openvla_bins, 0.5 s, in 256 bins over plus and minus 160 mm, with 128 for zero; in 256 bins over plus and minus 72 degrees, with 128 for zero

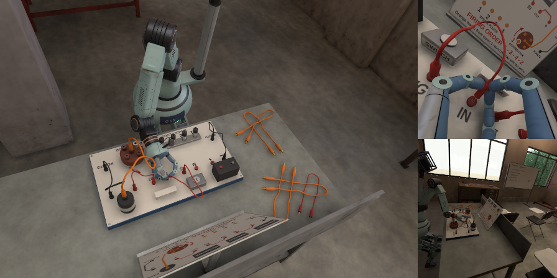R -158 155 1101, 44 88 -17, -81 31 -49, 7, tips 0 -14 132, 8 7 131, -7 8 131. Base. Camera 1047, 10 -61 -79

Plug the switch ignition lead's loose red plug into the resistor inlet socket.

125 122 131 128 128 128 0 128 126 129 130 129 129 125 129 130 128 128 128
